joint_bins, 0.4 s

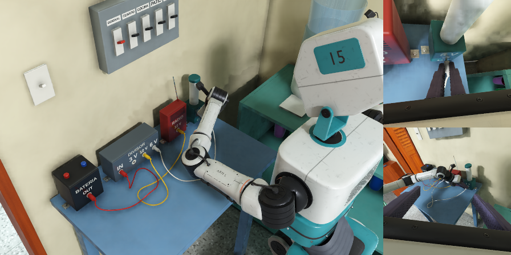R joints -19 71 83 119 -46 89 14, 301 -324 394, 58 71 -39, 60 -70 -39, 128. L joints 75 2 -73 69 -130 71 74, 632 -93 50, 50 -27 -83, 7 -94 34, 11. Torso joints 275. Base. Camera -209 812 1111, 52 -52 -68, -69 -72 1

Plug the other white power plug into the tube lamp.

128 128 127 128 128 127 127 255 129 123 128 114 127 122 122 1 128 128 128 128
